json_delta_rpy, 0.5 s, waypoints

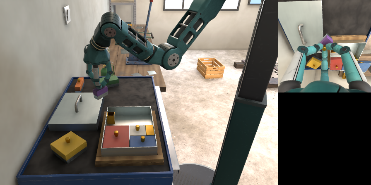R 425 340 1107, 0 0 -100, -100 6 0, 9, tips 0 -14 152, 11 6 152, -10 6 153. Base. Camera -39 927 1485, 39 -78 -49, -89 -45 0

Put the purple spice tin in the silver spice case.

{"arm": {"position": {"x": -77.4, "y": 65.1, "z": -7.2}, "rotation": {"roll": 0.3, "pitch": 0.5, "yaw": 35.1}, "grip": 0.00, "thumb": {"thumb_x": 0.0, "thumb_y": 8.5, "thumb_z": -4.0}, "index": {"index_x": -8.0, "index_y": -5.5, "index_z": -4.5}, "middle": {"middle_x": 9.1, "middle_y": -7.0, "middle_z": -5.1}}}
